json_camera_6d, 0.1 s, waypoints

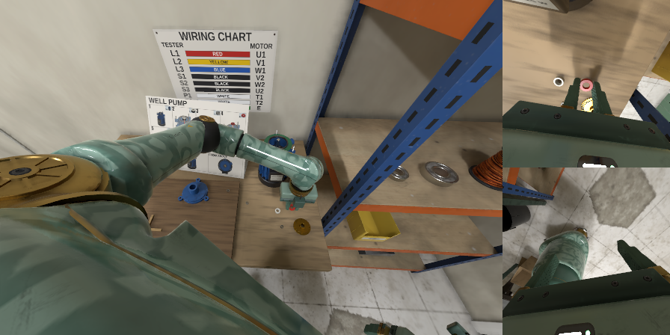R 350 454 409, 1 65 76, 73 52 -44, 110. L 151 144 617, 0 65 76, 100 5 -5, 23. Base. Head 36 50. Camera 593, 0 -64 -77
{"right": {"position": [0.350, 0.454, 0.409], "rotation": [0.681, -0.561, 0.471, 0.733, 0.516, -0.444], "gripper": 0.110}, "left": {"position": [0.151, 0.144, 0.617], "rotation": [0.074, -0.762, 0.643, 0.997, 0.054, -0.050], "gripper": 0.023}, "base": [0.000, 0.000, 0.000], "head": [0.630, 0.873]}

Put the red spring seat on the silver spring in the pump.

{"right": {"position": [0.350, 0.454, 0.409], "rotation": [0.674, -0.564, 0.476, 0.738, 0.509, -0.442], "gripper": 0.110}, "left": {"position": [0.151, 0.105, 0.572], "rotation": [0.080, -0.761, 0.644, 0.997, 0.062, -0.050], "gripper": 0.000}, "base": [0.000, 0.000, 0.000], "head": [0.636, 0.872]}
